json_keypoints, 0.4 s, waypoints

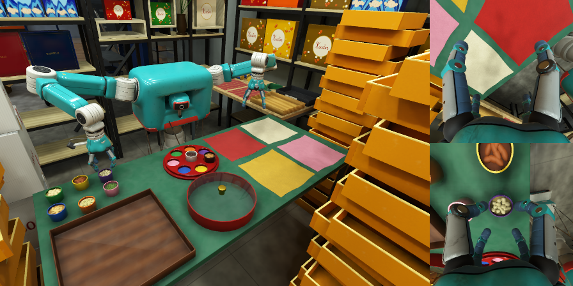R 327 -469 83, 0 1 -100, -57 82 1, 62, tips 0 -38 123, 37 0 123, 0 38 123, -38 0 123. L 381 290 209, 0 0 -100, 0 -100 0, 126, tips 0 73 123, 73 0 123, 0 -73 123, -73 0 123. Base. Camera 1176 -560 648, -68 52 -52, 59 81 4
{"right": {"points": [327.6, -470.9, 203.4, 350.5, -502.9, 82.8, 303.7, -435.4, 84.0], "thumb": [0.0, -37.7, 123.2], "index": [37.2, 0.0, 122.8], "middle": [0.0, 37.8, 123.2], "ring": [-37.5, 0.0, 122.7]}, "left": {"points": [381.7, 289.9, 329.5, 381.3, 217.3, 209.2, 381.1, 363.4, 209.8], "thumb": [0.0, 72.7, 123.1], "index": [72.8, 0.0, 123.1], "middle": [0.0, -72.8, 123.1], "ring": [-72.8, 0.0, 123.1]}, "base": [0.0, 0.0, 0.000]}

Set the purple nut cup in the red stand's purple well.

{"right": {"points": [327.4, -476.5, 156.4, 353.7, -513.5, 35.8, 300.1, -436.2, 37.0], "thumb": [0.0, -43.7, 123.2], "index": [44.1, 0.0, 122.8], "middle": [0.0, 43.8, 123.2], "ring": [-43.5, 0.0, 122.7]}, "left": {"points": [381.6, 289.9, 329.5, 381.2, 217.3, 209.3, 381.0, 363.4, 209.8]}, "base": [0.3, 0.0, 0.000]}
